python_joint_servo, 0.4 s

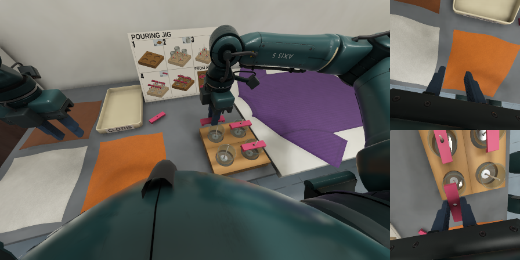R joints 96 42 -88 119 -83 93 -14, 380 -132 136, 1 0 -100, -100 -3 -1, 22. L joints 108 67 -97 120 101 -95 53, 381 280 162, 0 0 -100, 0 -100 0, 39. Torso joints 305. Base. Head -12 52. Camera 103 -15 446, 61 -12 -78, -20 -98 0
right.servo_j([1.679, 0.728, -1.541, 2.073, -1.456, 1.617, -0.252])
right.gripper.move(0.022)
left.servo_j([1.881, 1.163, -1.688, 2.086, 1.758, -1.658, 0.924])
left.gripper.move(0.039)
torso.move(0.305)
base.move(0.000, 0.000, 0.000)
head.move(-0.201, 0.900)

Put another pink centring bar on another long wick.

right.servo_j([1.685, 0.833, -1.521, 2.259, -1.420, 1.630, -0.173])
right.gripper.move(0.016)
head.move(-0.199, 0.899)
